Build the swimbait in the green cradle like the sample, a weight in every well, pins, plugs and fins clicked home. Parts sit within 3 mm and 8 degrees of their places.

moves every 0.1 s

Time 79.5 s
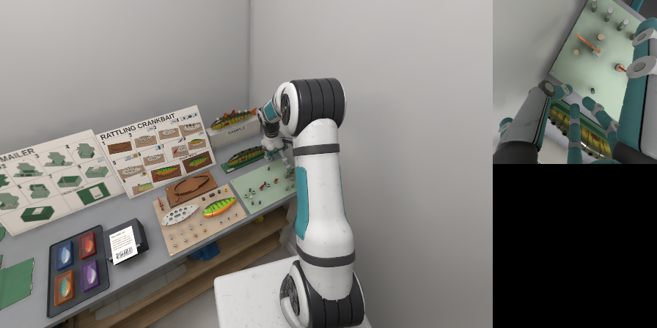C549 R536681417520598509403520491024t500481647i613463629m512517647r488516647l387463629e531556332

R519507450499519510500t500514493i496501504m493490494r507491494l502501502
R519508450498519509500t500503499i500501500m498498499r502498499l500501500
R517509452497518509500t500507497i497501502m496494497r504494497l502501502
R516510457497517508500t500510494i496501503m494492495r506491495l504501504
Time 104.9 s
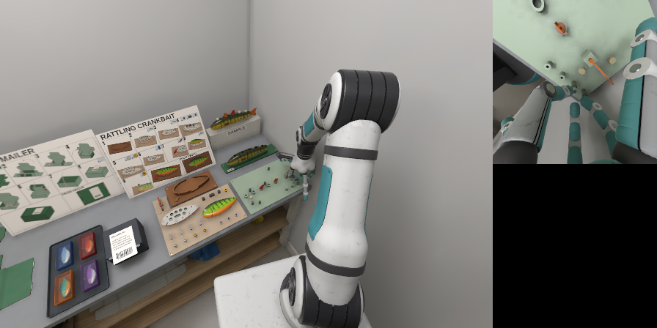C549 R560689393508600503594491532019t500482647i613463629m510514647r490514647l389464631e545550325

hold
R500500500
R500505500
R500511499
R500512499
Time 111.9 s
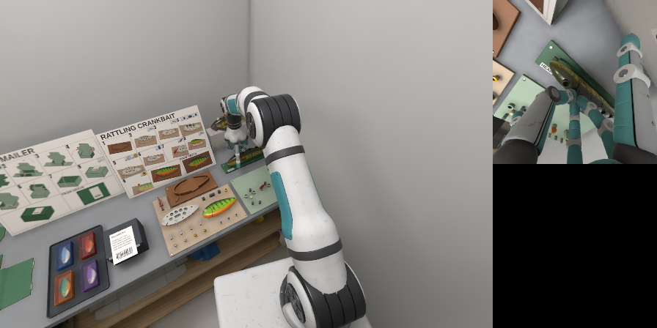C549 R492680428508600503594491532004t500490646i600468640m505508646r493509646l400468640e514571340

R502501500t500528478i501499499m483478479r518478479l499500499
R501502500t500535469m479472471r521473471
R501504499t500535468m479472470r521472470
R501505499i501500499r522472470l498499499
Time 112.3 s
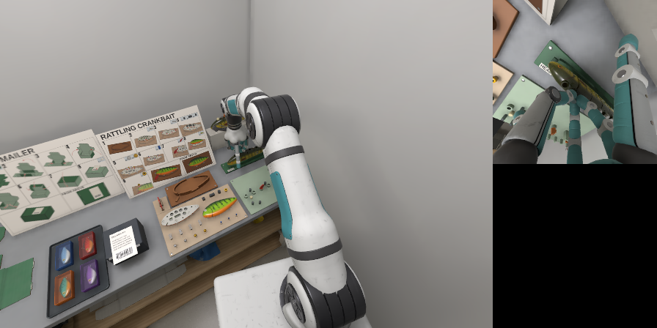C549 R492682429508600503594491532003t500491645i598468641m505507646r493509646l403469642e514571341

R501504499
R501503499t500527479i501500499m483478479r518477479l498499499
Rt500510494i502499499m493492494r506491494l501500501
Rt500499500m499500500r499500500
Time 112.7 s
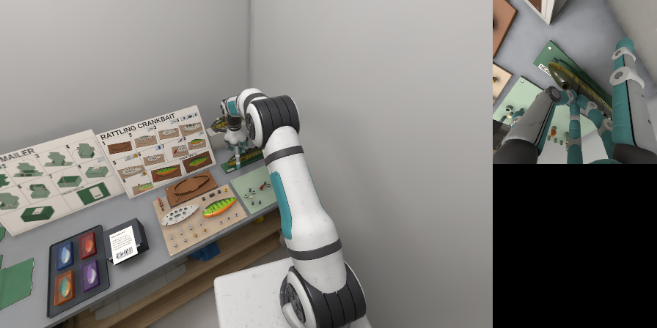C549 R492683429508600503594491532004t500491645i595469643m506507646r493509647l401468641e514572341

Rm500501500l502501501
Rt500500499r500500499
Rt500500499m501500499r500501499l501501501
Rt500498499i503499498m502502499r499502499l497499499
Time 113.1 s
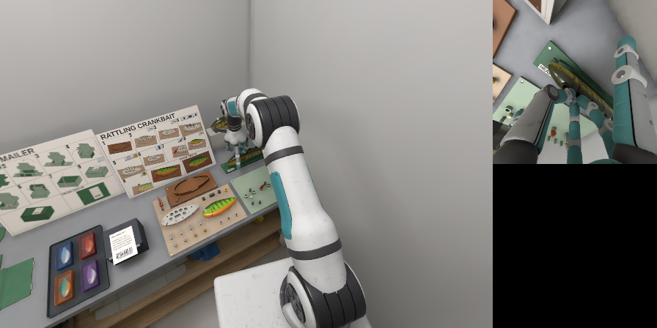C549 R492683428508600503594491532009t500488646i597468642m507509647r491511646l403469642e514572341

Rt500497500m502503499r499503500
Rr499502500
Ri506498495m502502500l494498496
Ri509497493m501502501l491497493
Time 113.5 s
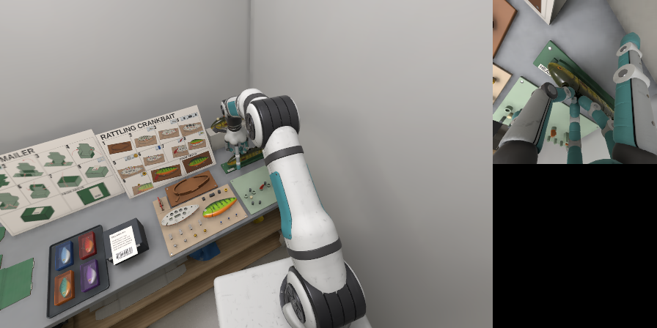C549 R492683428508600503594491532014t500485646i601467639m509512646r491513646l400468640e514572341

R502495500499500502500t500499501i507498494l493498495
R502491500499500505500t500500501i511497490m499500501r501499501l489496490
R502489499499500506500t500504500m497496500r502497500
R501490498498500505500t500505500i506498495r503496500
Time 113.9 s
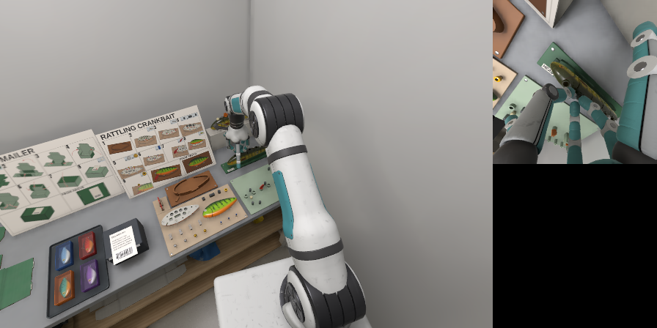C549 R492680428502600501595498532011t500487646i611464630m508511647r492511647l392465634e516570341

R501494499498500503500t500505500m497495500r503496500
Rt500504500m497495500r503496500
R501501499t500505500m496495501r504496500
R501504499t500505500m495495501r505494501
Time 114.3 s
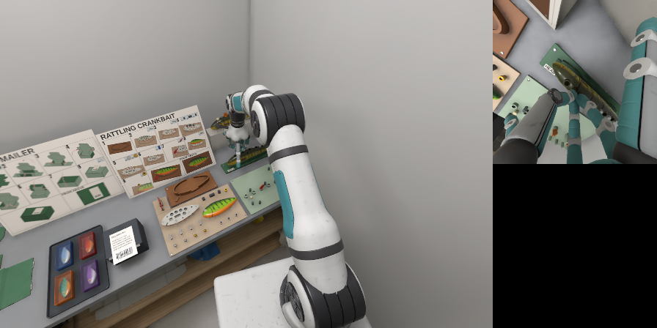C549 R492680428500600500595500532002t500493647i613463629m506507649r493508648l392465634e517570341

R501510499t500501499m495495500
R501515499t500505496i499500501m493493496r505495495l496499497
R501520498t500506496i498501502r504496494l497499497
R501524498l498499498
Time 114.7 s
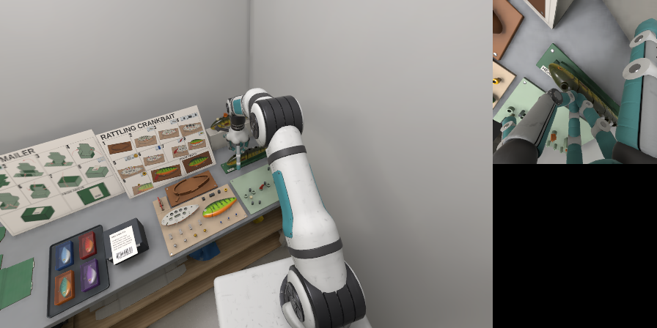C549 R491684429500600501595500532000t500494646i612464630m504505649r494506647l390464632e516573343

R501519498i498501502
R502520497m495494496l503501502
R501520498499500500500
hold
hold
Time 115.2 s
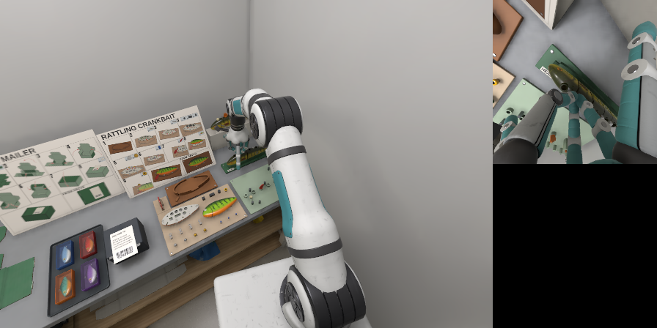C549 R491684430500600502595500532000t500494645i610464632m504505649r493507647l393465633e516573344

R502513497
R502507497
R502501498
R502495498
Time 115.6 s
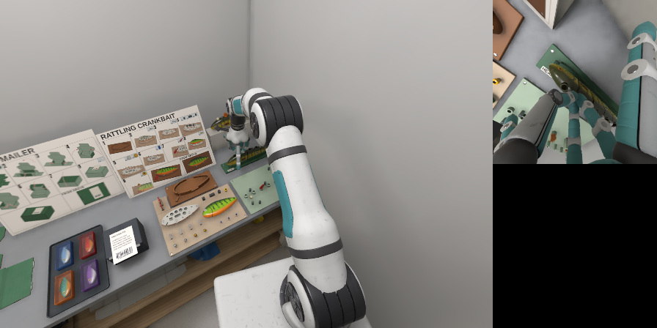C549 R492683429500600500595500532000t500494646i610464632m505505650r493506647l393465633e516572342

R505490497500503500500
R509487495500508500500t500504498
R519492492500514500500t500500499m496498497r503499498l498500499
R528499490500519500500t500493500i502499498m502505498r499504499l496499497
